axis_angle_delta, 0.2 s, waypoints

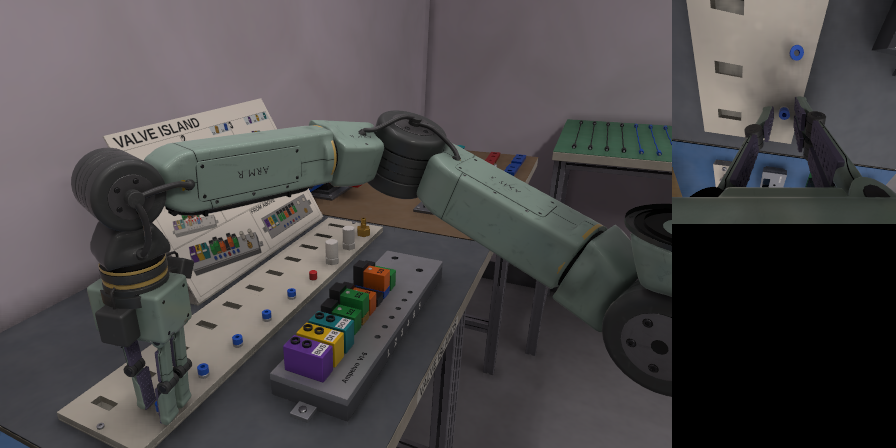R 722 232 37, 0 0 -100, -98 -18 0, 26. Base. Camera 333 535 425, 43 -82 -38, -89 -46 -2

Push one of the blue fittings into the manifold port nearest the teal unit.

position: 0.0 0.0 -0.4; rotation: 0.85 0.51 0.12 0.1; gripper: 2.2
